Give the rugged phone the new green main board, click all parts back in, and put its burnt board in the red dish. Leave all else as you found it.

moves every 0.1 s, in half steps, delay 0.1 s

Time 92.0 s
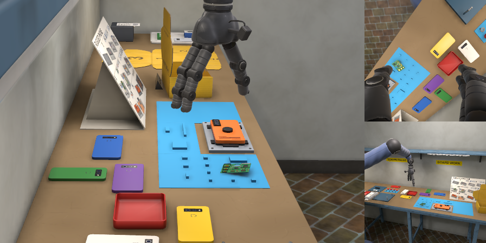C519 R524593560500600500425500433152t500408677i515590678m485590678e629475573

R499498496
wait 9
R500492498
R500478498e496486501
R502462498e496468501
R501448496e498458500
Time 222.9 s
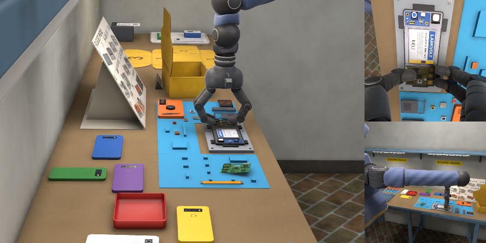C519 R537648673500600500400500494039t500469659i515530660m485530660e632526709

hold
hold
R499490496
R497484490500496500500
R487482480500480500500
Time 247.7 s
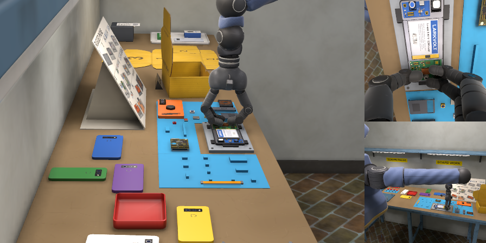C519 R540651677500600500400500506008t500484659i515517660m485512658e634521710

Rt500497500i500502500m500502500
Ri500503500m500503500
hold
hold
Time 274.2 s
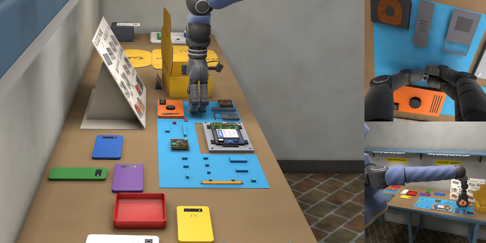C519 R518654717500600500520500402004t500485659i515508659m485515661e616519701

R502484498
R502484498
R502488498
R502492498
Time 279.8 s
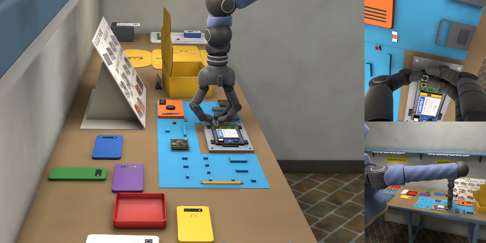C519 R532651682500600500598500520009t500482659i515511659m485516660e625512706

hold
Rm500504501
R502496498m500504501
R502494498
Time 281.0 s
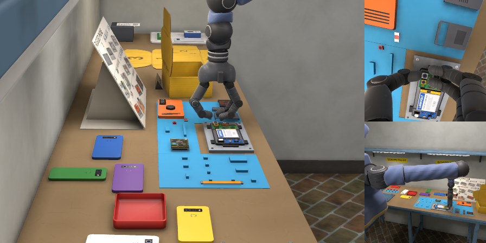C519 R532648682500600500598500519013t500481658i515516660m485517660e626511706

R500490498i500499500
R498484498500504500500t500502499i500498499m500498499
R484482500500526500500t500501500i500499500m500499500
R468484504500554500500t500502499i500499499m500498499
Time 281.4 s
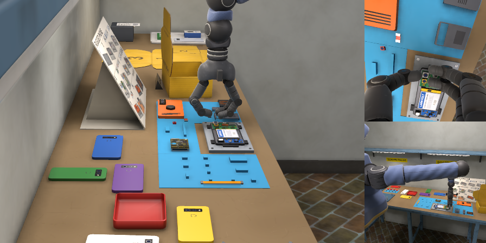C519 R531646682500600500599500512011t500482658i515515660m485516660e625511706

R447488508500580500500t500503499i500498499m500497499
R433492511500598500500t500500501i500500501m500499500
R421496513502606500500t500501500i500499500m500499500e438534460
R419498513502608500500t500501501i500500501e431530455
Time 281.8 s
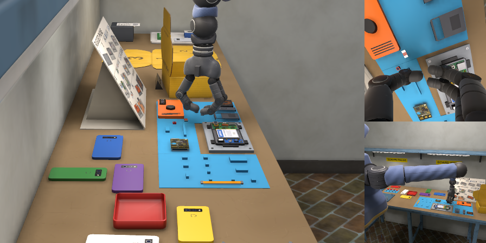C519 R517645685500600500585500448009t500483658i515515660m485515660e616516701

R419500511500608500500t500501500i500499500m500499500
R427504510500606500500t500499500i500500501m500501500
R449518507502592500500t500500501m500500501
R468524504502570500500
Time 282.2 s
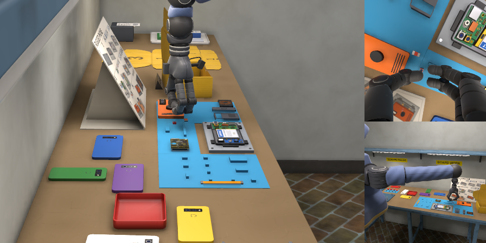C519 R502647688501600499527499404008t500484658i515514660m485515660e604524691

R486522502502538502500t500501500
R496516499502514502500m500499500
R500508498
R502504498
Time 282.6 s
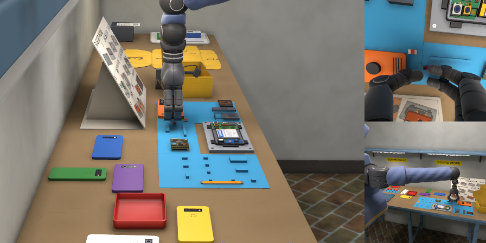C519 R499651688500600500509500400007t500484658i515515661m485514660e602528689

Ri500499499
R504498497
hold
hold
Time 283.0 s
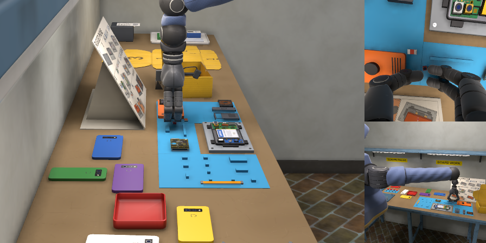C519 R500652688500600500510500400007t500485658i515514660m485514660e602528689

hold
R502506500500504500500
R502512502500508500500
R502512500
R500504498
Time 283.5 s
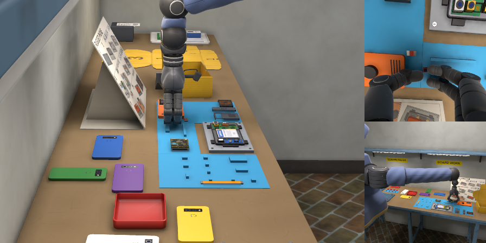C519 R500654689500600500506500400007t500485658i515514660m485514660e602530689

R502500498
hold
hold
hold
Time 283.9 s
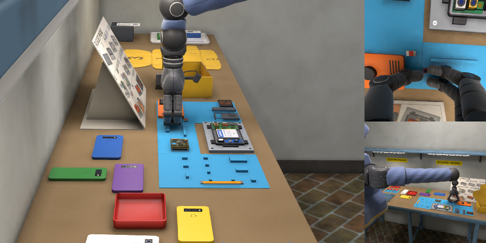C519 R500655689500600500506500400007t500485658i515514660m485514660e602530689

Rt500505500i500495500m500495500
hold
Ri500495500m500495500
Rt500500499i500499499m500500499
Rt500502498i500497498m500500499
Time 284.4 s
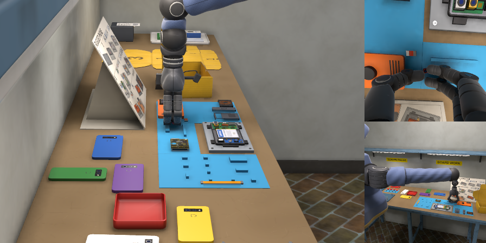C519 R500655689500600500506500400001t500487659i515512661m485509660e602530689

Rt500503497i500496497m500499498
R502494498i500497498
R502492498i500496498m500498499
R502488498
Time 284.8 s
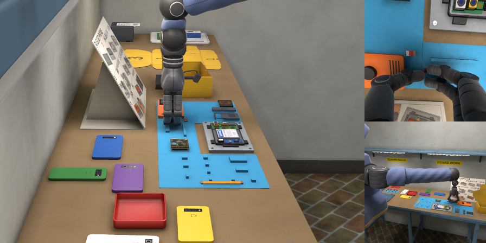C519 R500655689500600500506500400001t500487658i515512661m485508658e602530689

R502486498
R502484498
R502484498
R502486498
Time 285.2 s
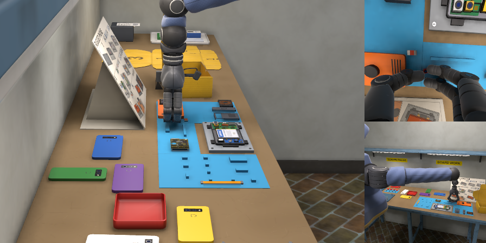C519 R499652689500600500506500400000t500487658i515512661m485508658e602529689

hold
hold
hold
R504490497
R505482495500496500500
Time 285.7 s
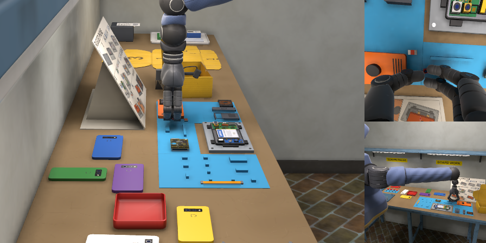C519 R500651689500600500506500400000t500487658i515512661m485507658e603528690

R515470490500478500500e503480504
R528466482500456500500
R548468471500436502500
R571480460500420500500
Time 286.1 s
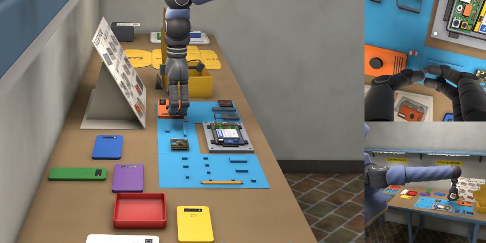C519 R505646685500600500534500406000t500487658i515512661m485507658e608522694

R584488452500412500500t500503499i500495497
R588494447500410498500e545476534
R584498450500410498500e540476529
R578500453498412498500e538480525
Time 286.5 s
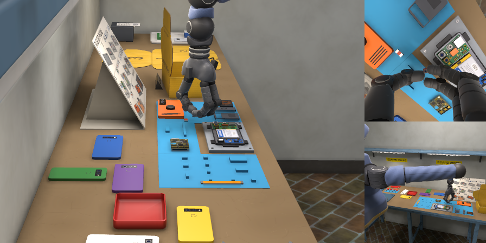C519 R523645675500600501584501446000t500487659i515512660m485507658e619516702

R565500459498424498500e529486518
R550506471500442498500e520496513
R528510482500468500500e506506503
R513514490e500508500
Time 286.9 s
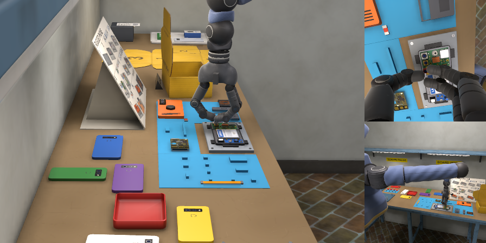C519 R533646669500600501599501487000t500487659i515512660m485507658e624514705

R505512495
R502504498
R502498498
hold
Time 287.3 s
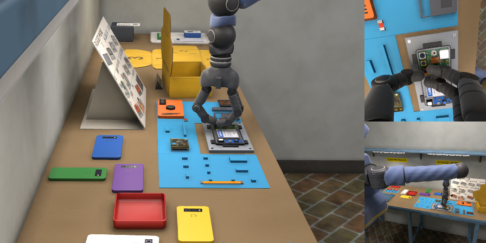C519 R534649669500600500599500487000t500487659i515512660m485507658e624514705

hold
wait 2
R500500500491498491500
R500502502479496483500
R498502502475496479500
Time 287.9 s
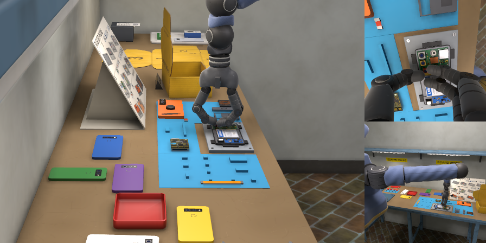C519 R534649669506600493599493488000t500487659i515512660m485507658e622516704

R498502500477498481500
R500500498486500488500
R500500498495500495500
hold
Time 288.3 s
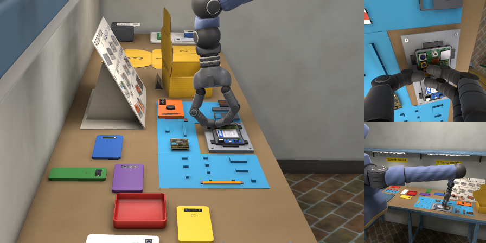C519 R533650669515597482598483490000t500487659i515512660m485507658e617518701

R500498500
R498498502505500503500
R498500502509500509500
R500500500516502514500
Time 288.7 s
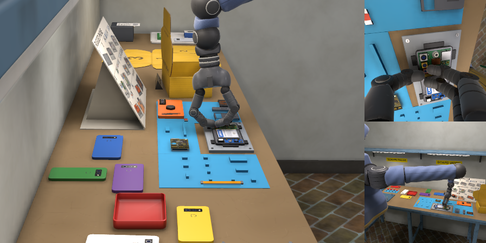C519 R533650670513598485598486490000t500487659i515513660m485507658e618517702

R502500498521502517500
R503500495521502517500
R503500495516500516500
R503498495509500509500
